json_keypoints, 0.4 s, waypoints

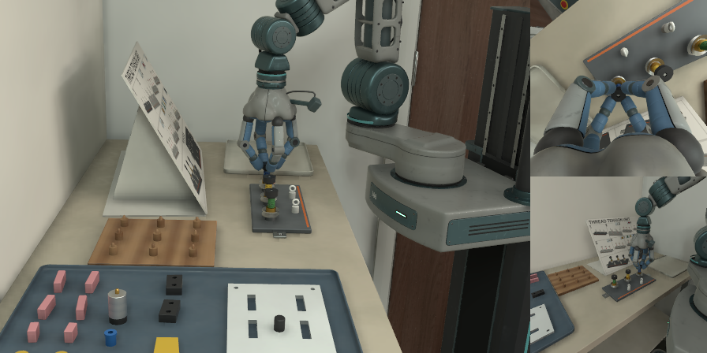R 375 -119 74, 0 1 -100, 100 -1 0, 19, tips 0 -19 157, 19 0 157, 0 19 157, -19 0 157. Base. Camera 873 1170 504, -34 -89 -32, -94 34 4
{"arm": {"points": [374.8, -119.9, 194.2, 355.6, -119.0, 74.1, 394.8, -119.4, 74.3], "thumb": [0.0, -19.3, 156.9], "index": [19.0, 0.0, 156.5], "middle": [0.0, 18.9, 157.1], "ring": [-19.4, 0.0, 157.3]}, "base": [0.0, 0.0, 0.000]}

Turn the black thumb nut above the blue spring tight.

{"arm": {"points": [373.7, -120.2, 194.2, 366.4, -109.6, 74.3, 382.0, -128.6, 74.2], "thumb": [0.0, -8.1, 151.4], "index": [2.9, 0.0, 147.9], "middle": [1.0, 0.0, 147.1], "ring": [-1.7, 0.0, 148.2]}, "base": [0.1, 0.0, 0.000]}
